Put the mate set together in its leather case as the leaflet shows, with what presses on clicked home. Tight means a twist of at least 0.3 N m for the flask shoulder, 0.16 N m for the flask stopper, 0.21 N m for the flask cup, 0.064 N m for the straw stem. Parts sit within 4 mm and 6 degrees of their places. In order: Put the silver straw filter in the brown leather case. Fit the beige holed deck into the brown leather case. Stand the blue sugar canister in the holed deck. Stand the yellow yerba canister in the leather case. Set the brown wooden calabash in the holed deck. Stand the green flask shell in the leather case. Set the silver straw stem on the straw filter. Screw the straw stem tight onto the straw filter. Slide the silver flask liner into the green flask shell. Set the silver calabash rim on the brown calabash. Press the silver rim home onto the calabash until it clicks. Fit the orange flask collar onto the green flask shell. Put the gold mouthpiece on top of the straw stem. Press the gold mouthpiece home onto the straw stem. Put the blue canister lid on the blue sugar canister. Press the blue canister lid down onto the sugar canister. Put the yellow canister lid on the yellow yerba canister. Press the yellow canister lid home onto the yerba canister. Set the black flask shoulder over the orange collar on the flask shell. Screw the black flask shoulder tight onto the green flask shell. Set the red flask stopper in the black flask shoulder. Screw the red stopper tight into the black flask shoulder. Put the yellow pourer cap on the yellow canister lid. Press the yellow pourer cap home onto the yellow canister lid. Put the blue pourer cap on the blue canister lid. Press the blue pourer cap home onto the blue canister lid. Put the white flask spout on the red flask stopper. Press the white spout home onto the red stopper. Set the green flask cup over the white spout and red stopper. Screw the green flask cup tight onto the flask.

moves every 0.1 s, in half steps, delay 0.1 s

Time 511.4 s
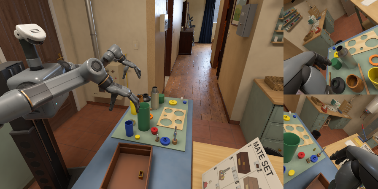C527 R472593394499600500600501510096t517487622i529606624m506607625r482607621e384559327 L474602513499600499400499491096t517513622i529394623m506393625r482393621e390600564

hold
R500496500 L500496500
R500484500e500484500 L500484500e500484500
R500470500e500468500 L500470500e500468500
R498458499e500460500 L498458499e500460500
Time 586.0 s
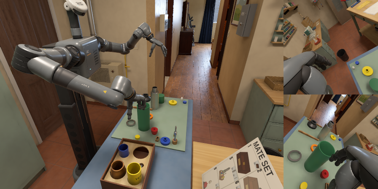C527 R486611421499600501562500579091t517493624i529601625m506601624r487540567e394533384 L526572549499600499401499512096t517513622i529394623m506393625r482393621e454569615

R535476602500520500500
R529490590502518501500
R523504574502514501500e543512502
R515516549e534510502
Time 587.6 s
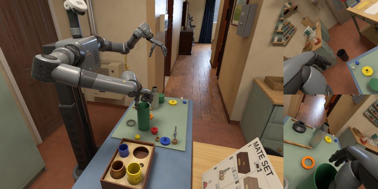C527 R494621443500600501572499569082t517497624i528596625m506596624r487540567e407542384 L526572549499600499401499512096t517513622i529394623m506393625r482393621e454569615

R500520500t500504500i500496500m500495500
Rt500504500i500496500m500495500
Rt500504500i500496500m500495500
Rt500499500i500496500m500499500
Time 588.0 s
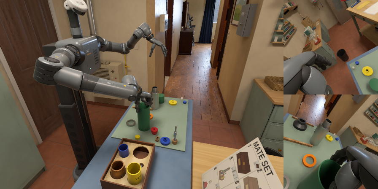C527 R494623443500600501572499569074t517501624i528592625m506591625r487540567e408544384 L526572549499600499401499512096t517513622i529394623m506393625r482393621e454569615

Ri500500499
Rt500513501i500496501m500494500r500500499
Rt501528499i499490501m500488499r500500497
Rt502536496i499483500m500483497
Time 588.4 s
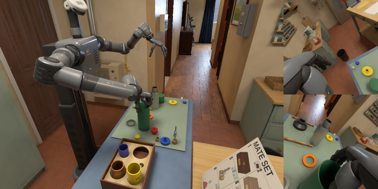C527 R494623443500600501572499569071t517503624i528590625m506591625r487540565e408544384 L526572549499600499401499512096t517513622i529394623m506393625r482393621e454569615

Rt502533496r500500497
R500496500i499482499m500482497r500500497
R499480497r500500497
R499458488500498500500t503533497r500500497
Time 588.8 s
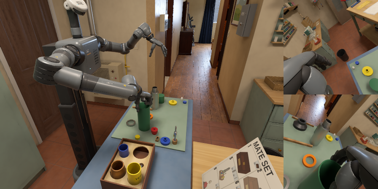C527 R494623443500600501572499569070t516503624i527589625m506590624r487540562e408543384 L526572549499600499401499512096t517513622i529394623m506393625r482393621e454569615

R498440462500488500500
R495428434500478500500i499484500m500483498r500501497
R493430409500470500500
R492440393501464503500
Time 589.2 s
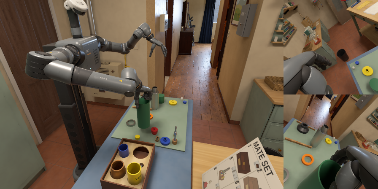C527 R493607430500600501561499579070t516503624i527589625m506590624r487541558e401536383 L526572549499600499401499512096t517513622i529394623m506393625r482393621e454569615

R492454382501460503500r500501499
R494468379500460500500
R493486376500458500500
R490504377499458502500
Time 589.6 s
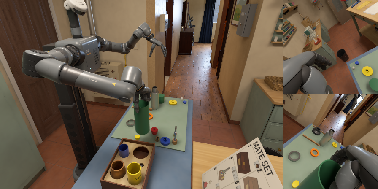C527 R491600403500600502533498594070t516503624i527589625m506590624r487542557e402538383 L526572549499600499401499512096t517513622i529394623m506393625r482393621e454569615

R491522388499462502500
R495536410498466504500
R496542446498480504500
R498538475
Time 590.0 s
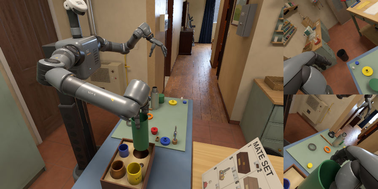C527 R490605384499600503511497599070t516503624i527589625m506590624r487542557e410545384 L526572549499600499401499512096t517513622i529394623m506393625r482393621e454569615

R497524492
hold
hold
hold
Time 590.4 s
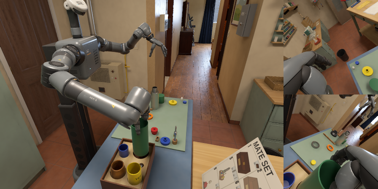C527 R489609383499600502510498599070t516503624i527589625m506590624r487542557e412548385 L526572549499600499401499512096t517513622i529394623m506393625r482393621e454569615

R500510500
R501522503
R499528502
R499532502
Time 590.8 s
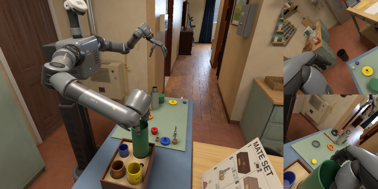C527 R490613383499600502510498599070t516503624i527589625m506590624r487542557e412550385 L526572549499600499401499512096t517513622i529394623m506393625r482393621e454569615

R499534502t504534497r500501499
R500534500
R500534500
R500532500e505510502
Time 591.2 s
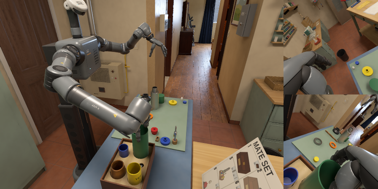C527 R490621383499600502510498599070t517504624i527590625m506590624r486543556e414553385 L526572549499600499401499512096t517513622i529394623m506393625r482393621e454569615

R500522500e504504502
R499512502e504502500
R499506502
hold
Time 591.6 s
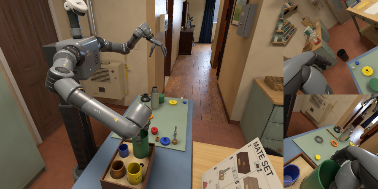C527 R490624383499600502511498599070t517503624i527590625m506590624r486543556e414554385 L526572549499600499401499512096t517513622i529394623m506393625r482393621e454569615

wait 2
R498504499t501517500i499492500m500491499
R498502499t499500500i500499500m500499500
Rt500499500i500501500m500501500
Rt500499500i500502500m500502500
Rt500499500i500502500m500502500
R500498500t500498500i500503500m500502500
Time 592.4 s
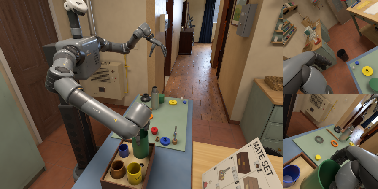C527 R489624383499600502511498599075t517501624i528592625m506592624r486543556e414554385 L526572549499600499401499512096t517513622i529394623m506393625r482393621e454569615

R500480500t500493500i501507500m500508500r500498504
R502458501t500502500i500498500m500497500r500497511
R512442508t500510500i499490500m500489500
R527438517500506500500t500510500
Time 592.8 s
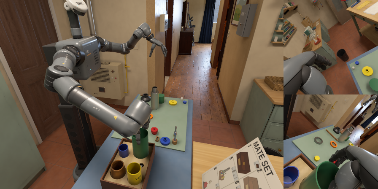C527 R490619383499600502511498599078t517499624i528593625m506593625r487540564e414551385 L526572549499600499401499512096t517513622i529394623m506393625r482393621e454569615

R557460530500524500500t500509499i499490499m500488500
R583488544498540499500t500509500i499489500m500488500
R603506553498546499500t500510500i499488500m500488500
R610514557498548499500t500510500i499489500m500495500
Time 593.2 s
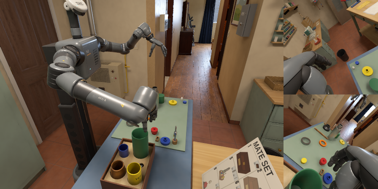C527 R504612391499600501531499595049t517512624i526579625m506577625r487540567e420551387 L526572549499600499401499512096t517513622i529394623m506393625r482393621e454569615

R613518560498548499500t500510500i499495500m500495500
R609520560499546497500t500501500i500498500
R595528552499542497500t501511498i499493499m500491498r500500498
R576538541497536497500t500503500i500499500m500499500r500500499
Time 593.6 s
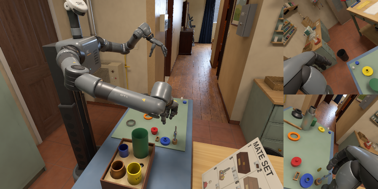C527 R528616403499600501562500578034t517520624i526571625m506570625r487540567e433556394 L526572549499600499401499512096t517513622i529394623m506393625r482393621e454569615

R548540524497522497500t500511498i500495499m500496499r500500499
R522538510t499498500i500503500m500503501r500500501
R505524502
R500508500t500495501
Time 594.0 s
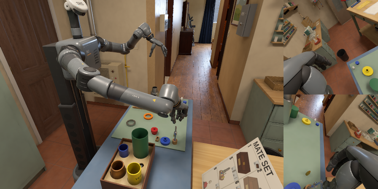C527 R537624408500600500572500569024t517527623i525568624m506568624r487540566e438560398 L526572549499600499401499512096t517513622i529394623m506393625r482393621e454569615

hold
Rm500501500
R499504502
R500518500502500501500
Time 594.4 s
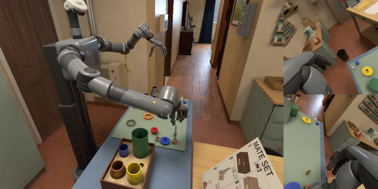C527 R537624408500600500572500569030t517523624i526570624m506570625r487540567e438560398 L526572549499600499401499512096t517513622i529394623m506393625r482393621e454569615

R500534500
R499546502
R498552499
R500554500
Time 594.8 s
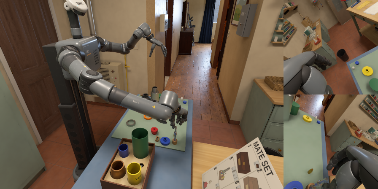C527 R537633408500600501572500570030t517523624i526570624m506570625r487540567e439565401 L526572549499600499401499512096t517513622i529394623m506393625r482393621e454569615

R500550500t500503500i500498500m500497500
R499536502t500505500i500496500m500495500
R500518500t500505500m500495500
Rt500504500i500496500m500495500
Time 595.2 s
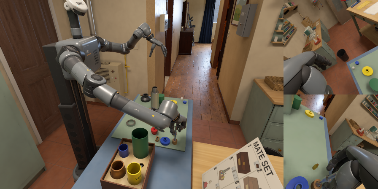C527 R537642408500600501572500569024t517527624i525568624m506567625r487540567e441570404 L526572549499600499401499512096t517513622i529394623m506393625r482393621e454569615

Rt500504500i500496500m500495500
Rt500504500i500496500m500495500
Rt500504500i500496500m500495500
Rt500504500i500496500m500495500
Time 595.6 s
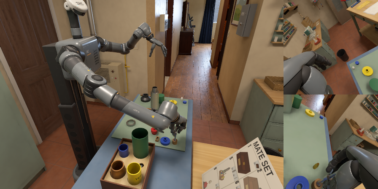C527 R537642408500600501572500569014t517532624i525563624m506560625r487540567e441570404 L526572549499600499401499512096t517513622i529394623m506393625r482393621e454569615

Rt500504500i500496500m500495500
Rt499500500i500495500m500499500
Rt500505498i500499499m500498498
R500498500t501513496i500497498m500495497r500500498
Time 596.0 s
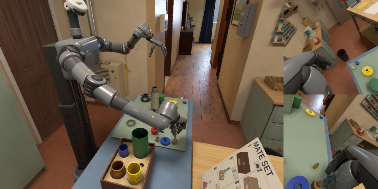C527 R537642408500600500572500569010t517532624i525559625m506557625r487540567e441570404 L526572549499600499401499512096t517513622i529394623m506393625r482393621e454569615

R500478500t502518494i500495497m500493496r500500497
R499456497t501513496i500495498m500494497r500500497
R495440482500502500500i499494498r500500497
R489434462503504499500r500500497
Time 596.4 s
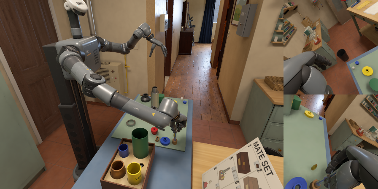C527 R537636407500600500572500569007t517535623i525560624m506557624r487540564e439565401 L526572549499600499401499512096t517513622i529394623m506393625r482393621e454569615

R479446429503512499500t501512496r500500497
R470466403501518498500i499493498r500500497
R454480393501520498500t501513496m500493497r500500497
R438486399501520498500
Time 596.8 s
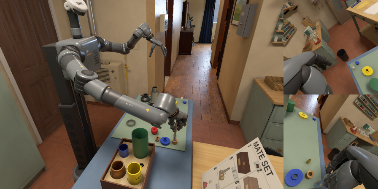C527 R532626390501600501579498562007t517535623i525560624m506557624r487540560e431561394 L526572549499600499401499512096t517513622i529394623m506393625r482393621e454569615

R419486413501518498500r500501498
R402486429501516498500
R391490446501516498500
R386494457500516500500t502514495r500501499
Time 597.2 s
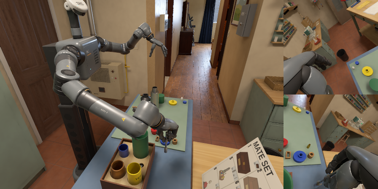C527 R513623372503600501587497550007t517535623i525560624m506557624r487541557e410554384 L526572549499600499401499512096t517513622i529394623m506393625r482393621e454569615

R398504464502514501500t502516494i499492497m500492496
R416516473503512499500r500502499
R447528482i499491497
R474530490500502500500
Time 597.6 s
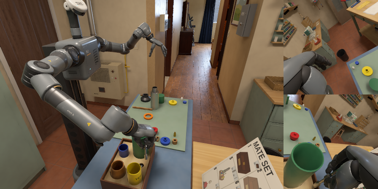C527 R491625365504600502591496541006t517536623i525560624m506557624r486543556e394545382 L525572549499600499401499512096t517513622i529394623m506393625r482393621e454569615

R491522496
hold
hold
hold
